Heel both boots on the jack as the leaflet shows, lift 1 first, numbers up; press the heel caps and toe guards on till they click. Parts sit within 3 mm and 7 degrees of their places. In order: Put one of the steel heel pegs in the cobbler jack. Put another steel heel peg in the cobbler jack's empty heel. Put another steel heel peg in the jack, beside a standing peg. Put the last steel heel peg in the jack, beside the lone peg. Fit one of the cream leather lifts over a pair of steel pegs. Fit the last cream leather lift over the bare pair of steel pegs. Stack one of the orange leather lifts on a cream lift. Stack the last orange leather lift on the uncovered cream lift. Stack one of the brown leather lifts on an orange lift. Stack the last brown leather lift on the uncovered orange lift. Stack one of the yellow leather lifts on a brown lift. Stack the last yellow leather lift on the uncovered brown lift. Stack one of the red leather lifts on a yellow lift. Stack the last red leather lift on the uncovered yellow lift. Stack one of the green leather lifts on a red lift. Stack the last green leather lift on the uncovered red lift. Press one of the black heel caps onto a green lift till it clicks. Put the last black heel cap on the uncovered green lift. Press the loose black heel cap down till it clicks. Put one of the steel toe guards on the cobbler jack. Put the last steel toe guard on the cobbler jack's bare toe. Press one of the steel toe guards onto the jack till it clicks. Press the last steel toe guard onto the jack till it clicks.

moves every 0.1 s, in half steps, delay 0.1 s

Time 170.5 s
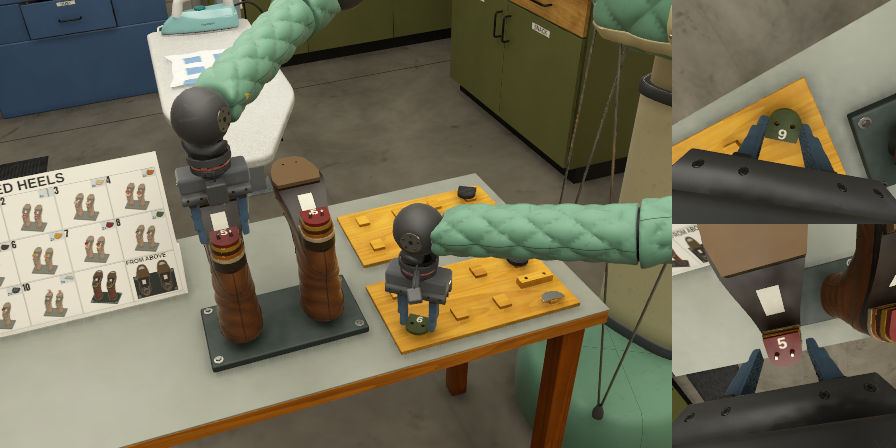C535 R446659479500600500596500529060e504585592 L527718481500600500409500541044e643631439

R524430519500496500500
R543436537500492500500
R562460554500488500500
R577482566500484500500
R583494572501482497500 L502496499
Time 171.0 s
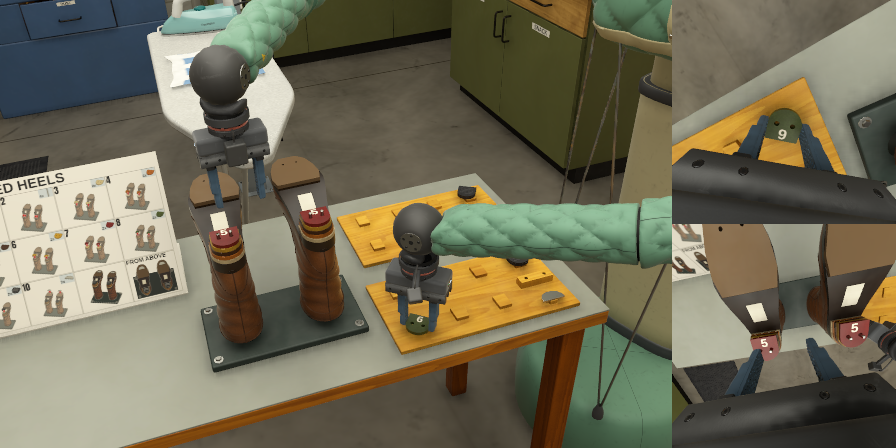C535 R456646488499600500594501535060e500580606 L527718481500600500409500541044e643631438

R586500573501484497500 L502492499
R583498570501484497500 L504482499
R583498570502482499500 L504458499
R585498571502482499500 L504434499
R588500572499484498500 L502410499
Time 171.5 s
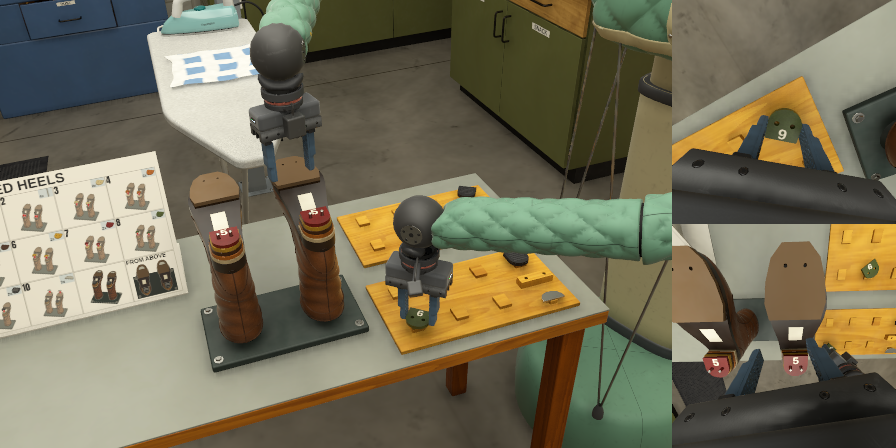C535 R476646506499600500587501549060e498581629 L527712481499600500409499541044e644630437

R586502573499484498500 L503398501499500498500
R584514574501482497500 L500390500
R585530571502482499500 L500390500
R585560571502484499500 L494388500502496499500
R586582573502484499500 L484388504500490500500
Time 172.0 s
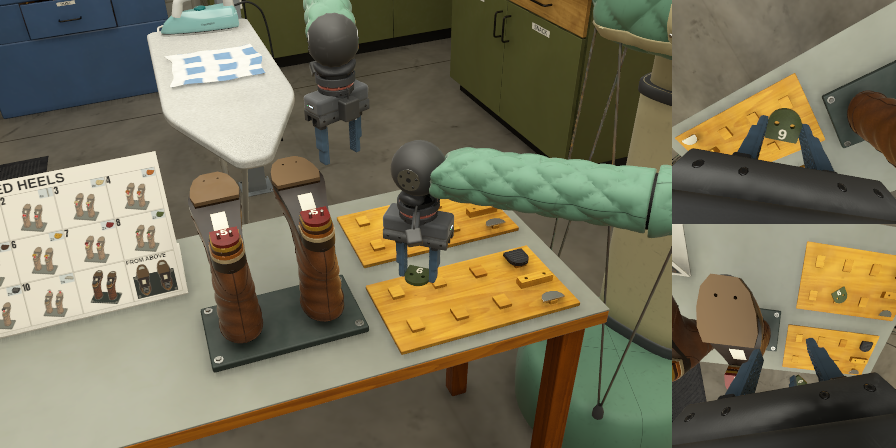C535 R498651525499600500579501562060e500583650 L527686481500600500408500540044e643621431

R584600574501482497500e520536550 L460390512500480500500
R586606573499482498500e521536548 L433388520500468500500
R582606573499484498500 L413390525500460500500
R582604573500484500500 L403392527500454500500
R580604569500482500500 L399400528500452500500
